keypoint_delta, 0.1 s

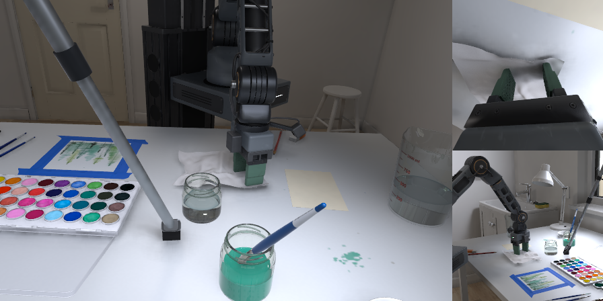R 65 344 613, 0 100 -2, 36 -2 -93, 52. Camera 358, 2 43 90, 100 -5 0

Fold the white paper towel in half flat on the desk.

R502504495495500518508500483
